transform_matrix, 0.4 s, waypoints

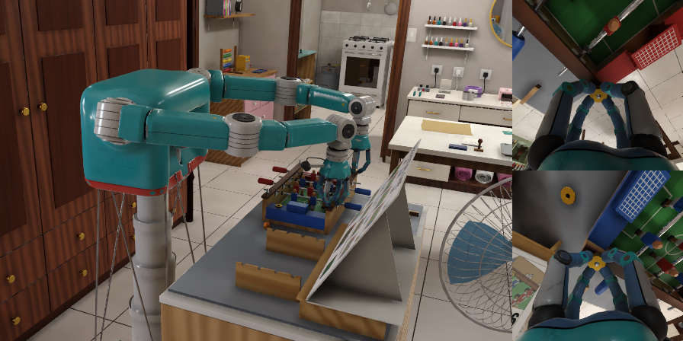R 567 -17 106, -1 -1 -100, 31 95 -1, 18, tips 0 -18 122, 16 0 122, 0 13 121, -14 0 122. L 604 286 106, -1 -2 -100, -100 3 1, 17, tips 0 15 122, 13 0 121, 0 -16 122, -18 0 122. Base. Camera 701 -1417 675, -24 91 -33, 96 26 4
right matrix: -0.952 0.306 -0.013 0.567 0.306 0.952 -0.007 -0.017 0.011 -0.011 -1.000 0.106; gripper: 0.018; thumb: 0.000 -0.018 0.122; index: 0.016 0.000 0.122; middle: 0.000 0.013 0.121; ring: -0.014 0.000 0.122
left matrix: -0.029 -1.000 -0.012 0.604 -0.999 0.029 -0.021 0.286 0.021 0.011 -1.000 0.106; gripper: 0.017; thumb: 0.000 0.015 0.122; index: 0.013 0.000 0.121; middle: 0.000 -0.016 0.122; ring: -0.018 0.000 0.122
base: 0.000 0.000 0.000

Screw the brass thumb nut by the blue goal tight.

right matrix: -0.941 0.339 -0.015 0.567 0.339 0.941 -0.002 -0.018 0.014 -0.007 -1.000 0.106; gripper: 0.003; thumb: 0.000 -0.011 0.118; index: 0.007 -0.001 0.117; middle: 0.000 0.005 0.116; ring: -0.005 -0.001 0.116
left matrix: -0.054 -0.998 -0.015 0.603 -0.998 0.054 -0.011 0.290 0.012 0.014 -1.000 0.107; gripper: 0.002; thumb: 0.000 -0.010 0.105; index: -0.016 0.000 0.099; middle: 0.000 0.018 0.095; ring: 0.017 0.000 0.096
